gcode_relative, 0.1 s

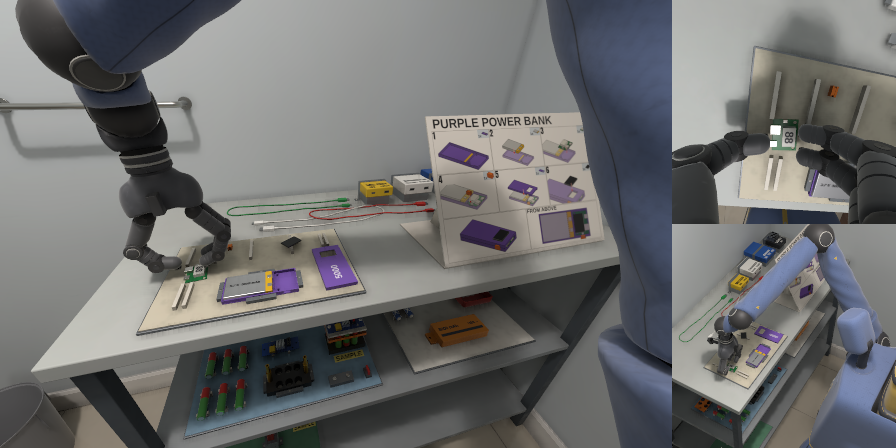R 573 142 30, 1 -7 -100, 11 -99 7, 31, tips 0 -27 158, 15 26 160, -15 26 160. Base. Head -14 28. Camera 142 -23 314, 86 -21 -47, -24 -97 0

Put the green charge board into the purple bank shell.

G91 G1 X-0.3 Y-0.3 Z-2.7 A0.0 B0.0 C0.0 S31.0
